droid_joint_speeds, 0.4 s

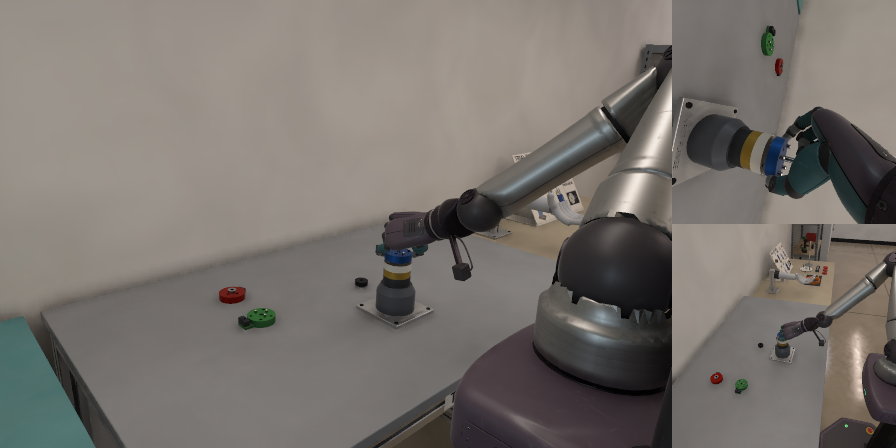R joints 82 54 60 123 -7 -20 -114, 528 -203 136, 59 -52 -62, 66 75 0, 36, tips 15 10 124, 15 77 125, 6 45 63, -10 43 56, -22 41 51. Torso joints 705. Base. Camera -103 546 500, 71 -64 -30, -67 -75 3

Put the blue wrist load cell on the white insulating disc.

[0.00, 0.05, -0.02, -0.01, -0.03, -0.01, -0.01, 0.78, 0.000, 0.000, 0.000, 0.000, 0.000, 0.000, 0.000, 0.000, 0.000, 0.000, 0.000, 0.000, 0.000, 0.000, 0.000, 0.000, 0.000, 0.000, 0.000]
